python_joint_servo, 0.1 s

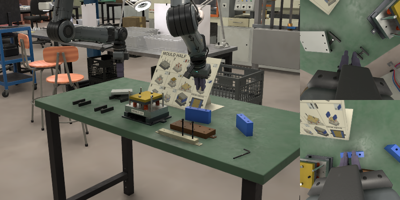R joints -42 19 -5 115 -9 -44 26, 258 -259 164, 44 7 -90, 2 -100 -7, 13. L joints -21 4 -9 108 -4 -87 -57, 301 200 170, 0 0 -100, -94 -34 0, 14. Torso joints 766. Base. Camera -1356 -894 622, 84 47 -29, 48 -88 -2
right.servo_j([-0.738, 0.326, -0.085, 2.012, -0.150, -0.773, 0.456])
right.gripper.move(0.013)
left.servo_j([-0.366, 0.064, -0.151, 1.883, -0.066, -1.512, -0.994])
left.gripper.move(0.014)
torso.move(0.766)
base.move(0.000, 0.000, 0.000)

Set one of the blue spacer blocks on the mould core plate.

right.servo_j([-0.708, 0.277, -0.074, 2.018, -0.119, -0.886, 0.145])
left.servo_j([-0.366, 0.063, -0.150, 1.884, -0.067, -1.514, -0.994])
